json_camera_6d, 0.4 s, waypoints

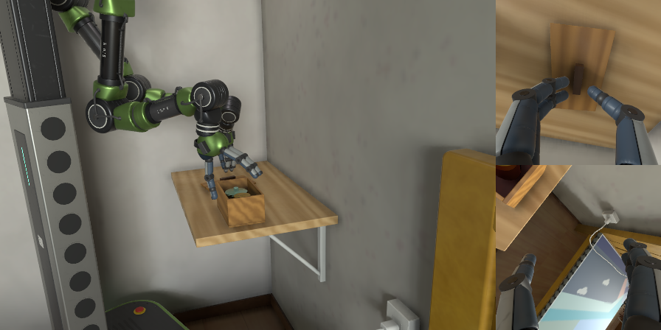R -36 47 1090, 50 87 3, 76 -42 -50, 126, tips 0 -75 146, 12 74 147, -12 74 147. L -82 6 1584, 5 96 27, -45 -22 87, 27, tips 0 23 145, 12 -22 146, -12 -22 146. Base. Camera 515, -5 -96 -27
{"right": {"position": [-0.036, 0.047, 1.090], "rotation": [0.422, -0.274, 0.864, 0.756, -0.419, -0.502], "gripper": 0.126, "thumb": [0.000, -0.075, 0.146], "index": [0.012, 0.074, 0.147], "middle": [-0.012, 0.074, 0.147]}, "left": {"position": [-0.082, 0.006, 1.584], "rotation": [-0.893, 0.166, -0.417, -0.446, -0.223, 0.867], "gripper": 0.027, "thumb": [0.000, 0.023, 0.145], "index": [0.012, -0.022, 0.146], "middle": [-0.012, -0.022, 0.146]}, "base": [0.000, 0.000, 0.000]}

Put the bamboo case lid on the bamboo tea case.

{"right": {"position": [-0.036, 0.048, 1.090], "rotation": [0.422, -0.274, 0.864, 0.756, -0.420, -0.502], "gripper": 0.126, "thumb": [0.000, -0.075, 0.146], "index": [0.012, 0.074, 0.147], "middle": [-0.012, 0.074, 0.147]}, "left": {"position": [-0.077, 0.042, 1.595], "rotation": [-0.893, 0.167, -0.417, -0.447, -0.226, 0.866], "gripper": 0.028, "thumb": [0.000, 0.023, 0.145], "index": [0.012, -0.022, 0.146], "middle": [-0.012, -0.022, 0.146]}, "base": [0.000, 0.000, 0.000]}
